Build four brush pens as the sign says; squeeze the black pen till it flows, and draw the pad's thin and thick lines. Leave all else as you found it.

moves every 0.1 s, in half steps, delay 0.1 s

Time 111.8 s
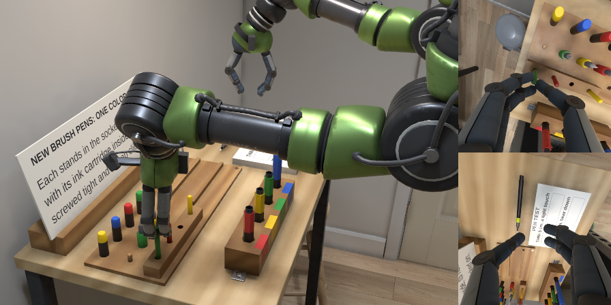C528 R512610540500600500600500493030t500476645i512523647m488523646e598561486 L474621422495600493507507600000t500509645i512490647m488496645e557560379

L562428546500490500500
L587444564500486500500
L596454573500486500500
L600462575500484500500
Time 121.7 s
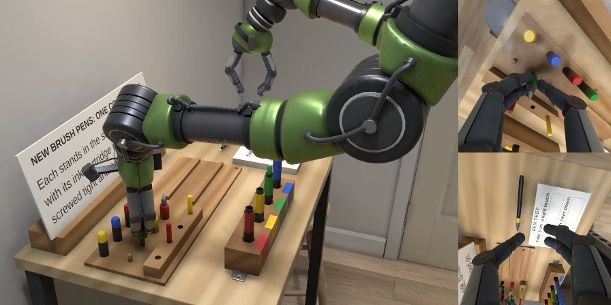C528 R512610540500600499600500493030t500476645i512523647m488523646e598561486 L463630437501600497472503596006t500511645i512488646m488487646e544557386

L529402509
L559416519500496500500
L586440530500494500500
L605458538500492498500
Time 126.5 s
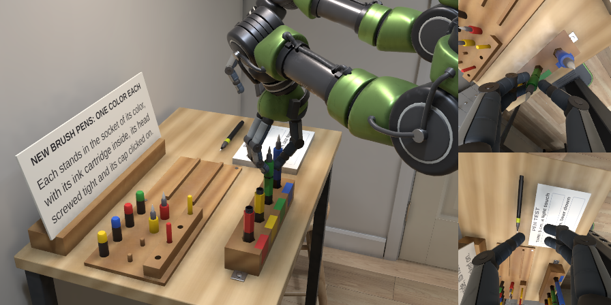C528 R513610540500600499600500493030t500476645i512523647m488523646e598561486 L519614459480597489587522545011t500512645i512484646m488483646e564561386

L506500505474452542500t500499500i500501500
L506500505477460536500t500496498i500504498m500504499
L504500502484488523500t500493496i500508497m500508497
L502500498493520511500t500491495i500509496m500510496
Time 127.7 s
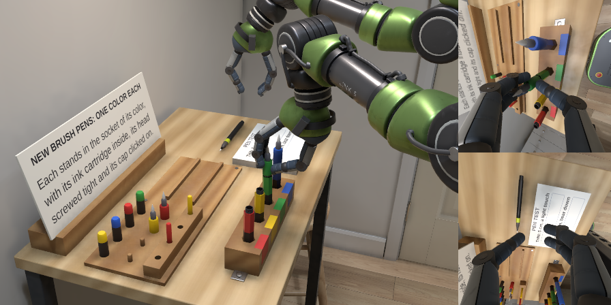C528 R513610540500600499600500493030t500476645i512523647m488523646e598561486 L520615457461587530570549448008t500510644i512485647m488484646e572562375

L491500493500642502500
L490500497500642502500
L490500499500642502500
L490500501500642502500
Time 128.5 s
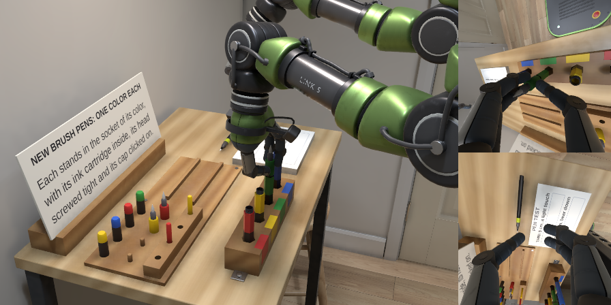C528 R512610540500600500600500493030t500476645i512523647m488523646e598561486 L517615457537587532435549442008t500510644i512485647m488484646e564561384

L497500510502642502500
L499498510500638502500
L503498510500628502500
L503498508500614500500t500495498i500506497m500507497
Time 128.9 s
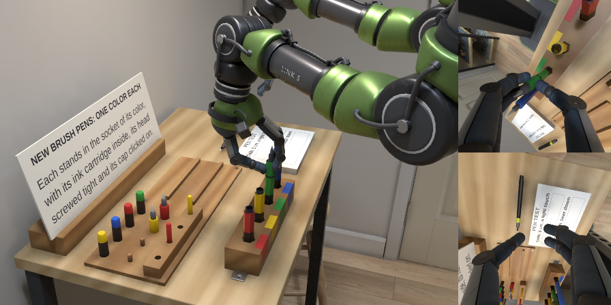C528 R512610540500600499600500493030t500476645i512523647m488523646e598561486 L517615459548588493413548512008t500510644i512485646m488484646e559559392

L504498504502588500500t500498499i500502499m500502499
L504500500502560500500t500501500i500499500m500499500
L504498498502532500500t500502500i500498500m500498500
L502498498t500503500i500497500m500497500
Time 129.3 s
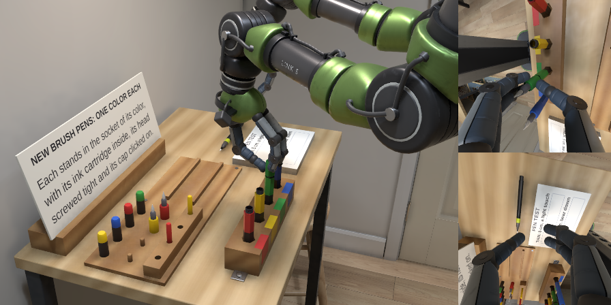C528 R513610540500600499600500493030t500476645i512523647m488523646e598561486 L517615459540588474426548548011t500511644i512484647m488482647e558558394

Lt500504500i500496500m500496500
L500500498500500500500t500509501i500495500m500495500
Lt500508501i500497500
Li500499500m500501500
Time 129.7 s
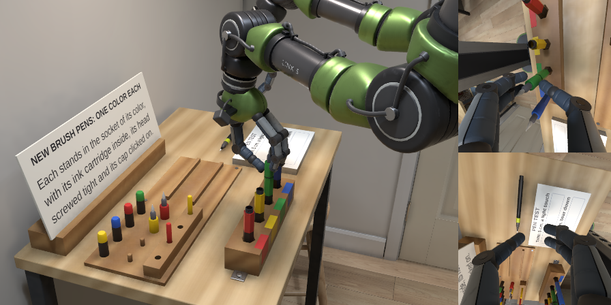C528 R513610540500600499600500493030t500476645i512523647m488523646e598561486 L517615459540588473427548549023t500519645i512479647m488477647e558558395

L502498498500498500500i500501500
L502498496498486500500
L501498492498468498500
L499498490498440498500
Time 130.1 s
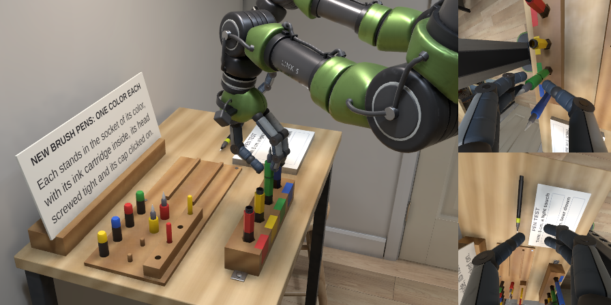C528 R513610540500600499600500493030t500476645i512523647m488523646e598561486 L517615459542587476424548542024t500521645i512480647m488480646e558558394

L499498488500412500500
L501498488500388500500
L501500486500372500500
L503500486500362500500
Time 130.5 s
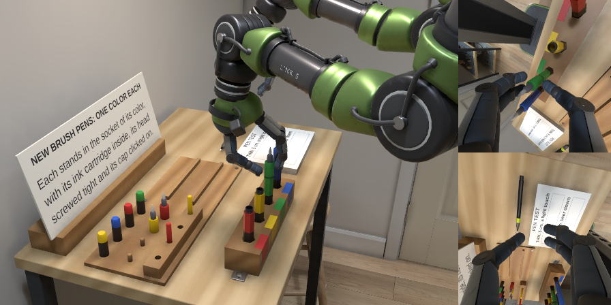C528 R512610540500600499600500493030t500476645i512523647m488523646e598561486 L517615458549587506414549488024t500521645i512480647m488480646e560560389

L505500486500360502500
L509500489498358502500
L511500491498358500500
L511500493500358500500
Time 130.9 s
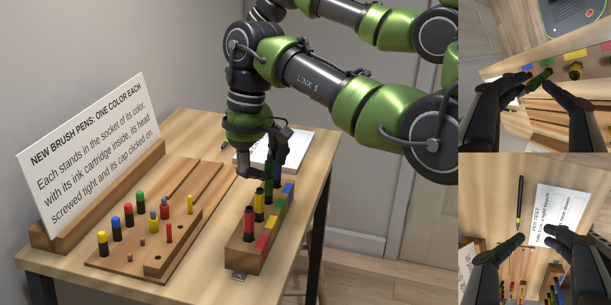C528 R513610540500600499600500493030t500476645i512523647m488523646e598561486 L518615457525588541454548425024t500521645i512480647m488480646e567561380

L512498495500360500500
L512498497500360500500
L512498501500360500500
L510500503500358500500
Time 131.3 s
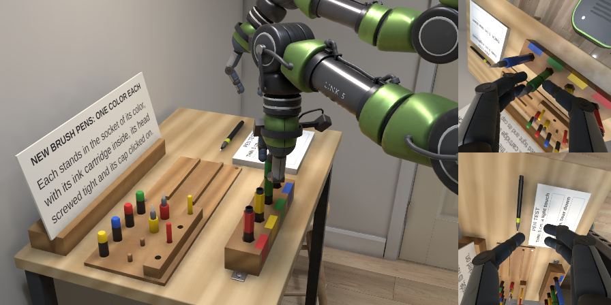C528 R513610540500600499600500493030t500476645i512523647m488523646e598561486 L519615457484587546528548417024t500521645i512480647m488480646e572562375

L510500505500358500500
L508500505500358500500
L505500507500358500500
L503498508500358500500
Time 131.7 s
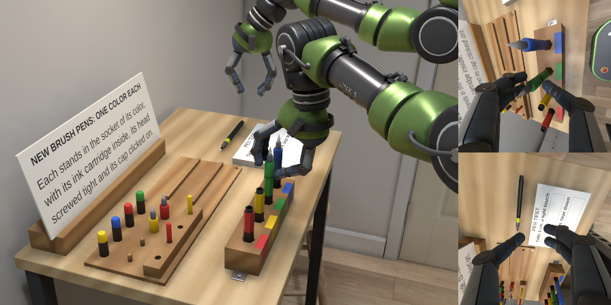C528 R513610540500600500600500493030t500476645i512523647m488523646e598561486 L520615458454587516582549470024t500521645i512480647m488480646e571562377

L503498508500360498500t500496500i500504500m500504500
L501498508500370498500i500505500m500505500
L499498506500386500500t500496500i500505500m500505500
L500498504502412500500t500496500i500505500m500505500
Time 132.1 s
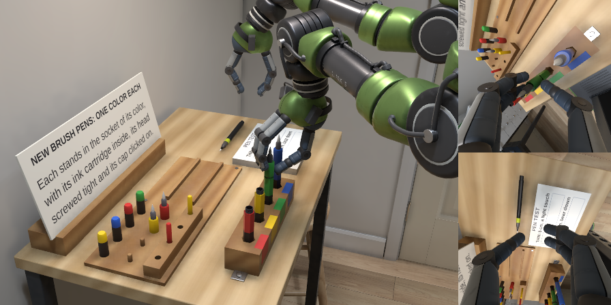C528 R512610540500600499600500493030t500476645i512523647m488523646e598561486 L520615459457587477578549539016t500517645i512484647m488484647e567561386

L500498502502442500500t500496500i500505500m500505500
L502500498502482500500t500501500i500506500m500505500
L503500494500518500500t500498499i500502499m500502499
L505500490500558500500t500493497i500504498m500504498
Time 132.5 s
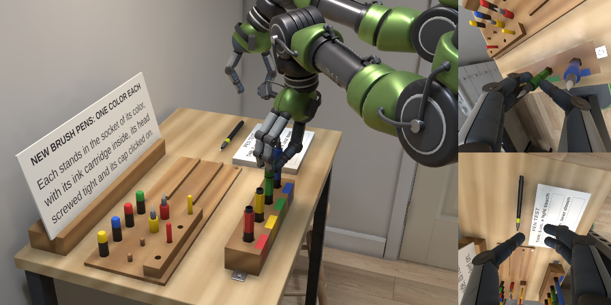C528 R513610540500600499600500493030t500476645i512523647m488523646e598561486 L520615459462587470569548554012t500517645i512487647m488487647e566560388

L505500488500586500500t500488496i500506497m500506497
L505500488500612500500i500507497
L503500486500628500500i500509496m500507497
L499500486500638500500t500494498i500506498m500505498
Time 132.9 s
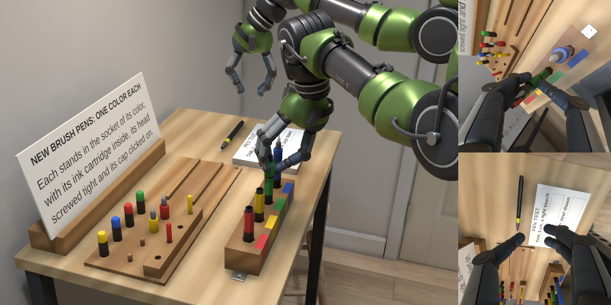C528 R513610540500600499600500493030t500476645i512523647m488523646e598561486 L520615458452587498587548502009t500514645i512487647m488487646e569562381

L497500486500642500500t500496499i500504499m500503499
L495500488500642500500
L495500490500642500500
L493500491500642500500
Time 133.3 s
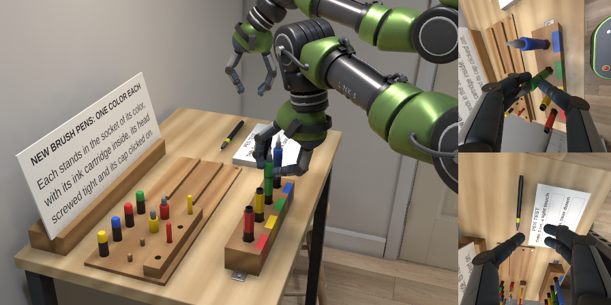C528 R513610540500600499600500493030t500476645i512523647m488523646e598561486 L519615457464587533564548440010t500514645i512487647m488487647e572562375

L492500495500642500500
L490500497500642500500
L490498499500642500500
L490498501500642500500
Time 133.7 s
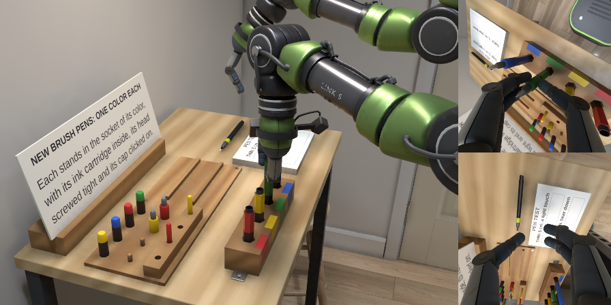C528 R512610540500600500600500493030t500476645i512523647m488523646e598561486 L518615457509587548485549414010t500514645i512487647m488487647e569562378

L492498503500642502500
L493500505500642502500
L497500508500640500500
L499498510500640500500
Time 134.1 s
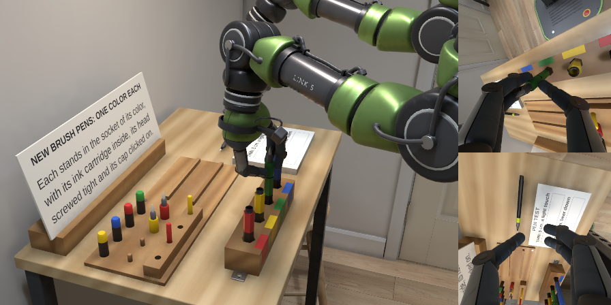C528 R512610540500600500600500493030t500476645i512523647m488523646e598561486 L517615458543587523424549458010t500514645i512487647m488487647e562560386

L501498510500640500500
L501498508502630500500
L503500506502614500500
L504498504502586500500t500498499i500502498m500501499
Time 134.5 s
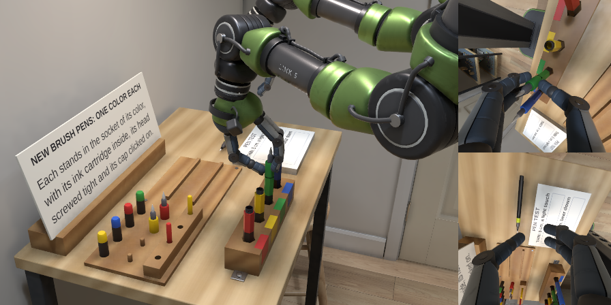C528 R512610540500600499600500493030t500476645i512523647m488523646e598561486 L517615459547587484417549527010t500514645i512487647m488487647e558559393

L504498502502558500500t500503500i500497499m500497500
L502498498500518500500t500506500i500494499m500494500
L501498494500482500500t500506500i500494500m500494500
L499498490500442500500m500495500
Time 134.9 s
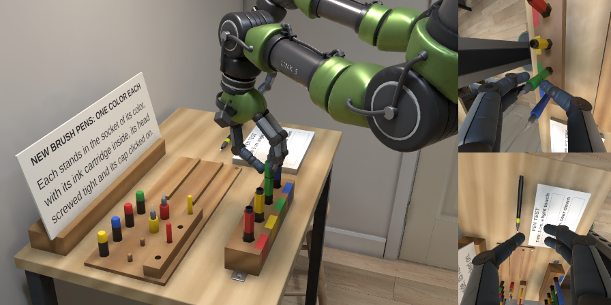C528 R513610540500600499600500493030t500476645i512523647m488523646e598561486 L518615459543587476424549542020t500519645i512482646m488482646e558558395

L499498488500412500500m500498500
L499498488500388500500
L501498486500372502500
L503500486500362502500
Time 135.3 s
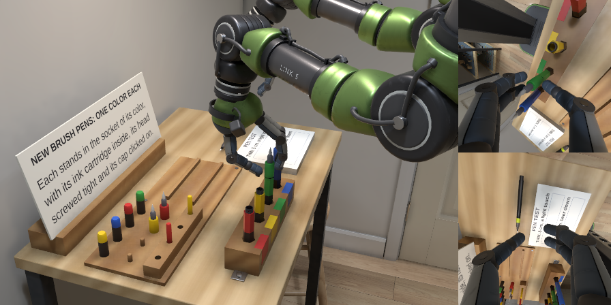C528 R512610540500600499600500493030t500476645i512523647m488523646e598561486 L517615458549587506414549488024t500521645i512480646m488480647e560560389

L507500487500358502500
L509500489500358500500
L509498491500360500500
L511498493500360500500
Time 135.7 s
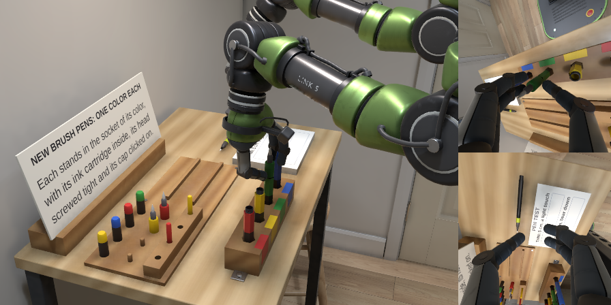C528 R513610540500600499600500493030t500476645i512523647m488523646e598561486 L518615457525587541454549426024t500521645i512480646m488480647e567562380

L512500495500360500500
L512500499500358500500
L512500501500358500500
L510498503500358500500
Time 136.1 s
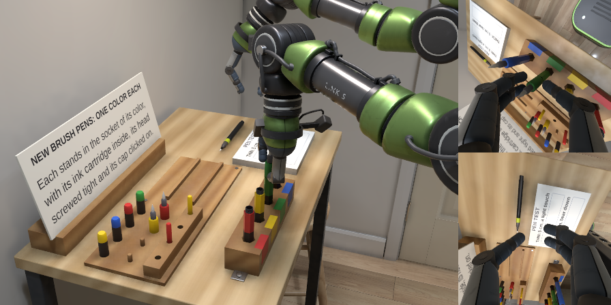C528 R513610540500600499600500493030t500476645i512523647m488523646e598561486 L519615457484587546529549417024t500521645i512480646m488480647e572562375

L510500503500358498500
L508500505500358498500
L505500507500358498500
L503498508500358500500
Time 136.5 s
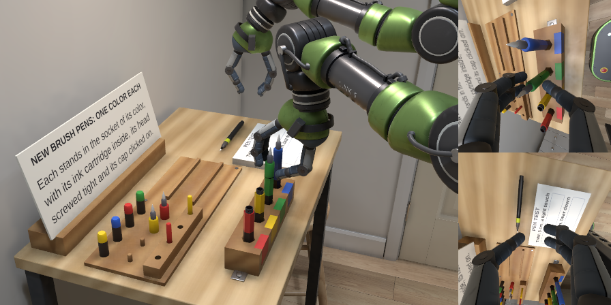C528 R513610540500600500600500493030t500476645i512523647m488523646e598561486 L520615458454587516582549470024t500521645i512480646m488480647e571562377

L503498508500360500500t500497500i500504500m500504500
L501498508500370500500t500496500i500505500m500505500
L499498506500386500500i500505500m500505500
L500498504502414500500t500496500i500505500m500505500
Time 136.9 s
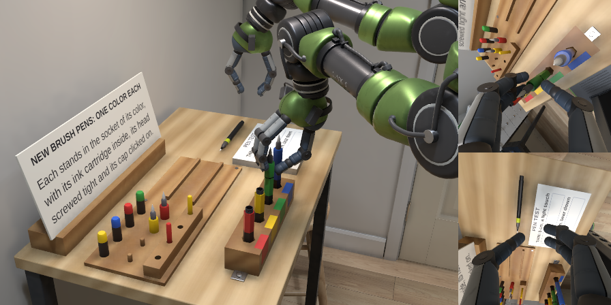C528 R512610540500600499600500493030t500476645i512523647m488523646e598561486 L520615459457587477578549539017t500518645i512484647m488484647e567561386

L500498502502440500500t500496500i500505500m500505500
L500500498500466500500i500505500m500505500
Lt500501500i500505500m500501500
Li500506499m500500499
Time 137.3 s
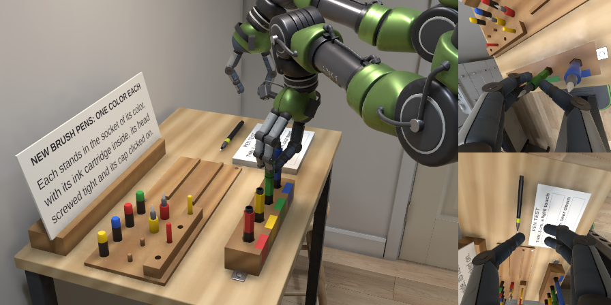C528 R513610540500600499600500493030t500476645i512523647m488523646e598561486 L520615459465587466564549559011t500516645i512488647m488487647e565560389

Lt500497499i500502499m500503499
Lt500492498i500503498m500506498
Lt500491497i500504498m500507498
Li500505498
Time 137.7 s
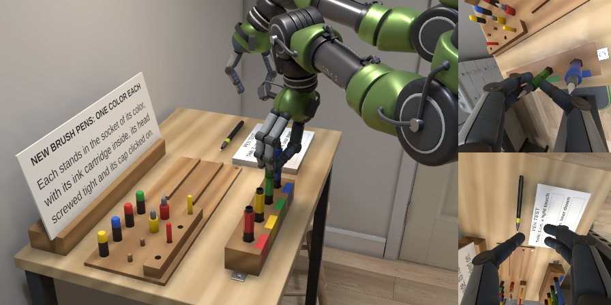C528 R513610540500600499600500493030t500476645i512523647m488523646e598561486 L520615459465587466564549559009t500515645i512489647m488488647e565560389

Li500506498
L500498496t500494498
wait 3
L502500496502514500500
L502500496502534500500
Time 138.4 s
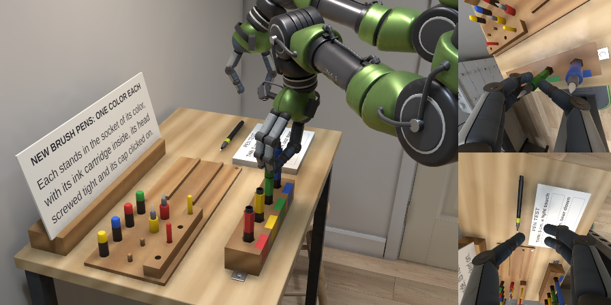C528 R513610540500600499600500493030t500476645i512523647m488523646e598561486 L520615459465587466564549559008t500514645i512489647m488488647e566560389

L505500492502562502500
L505500490500588502500
L505500486500612502500
L503500486500628500500
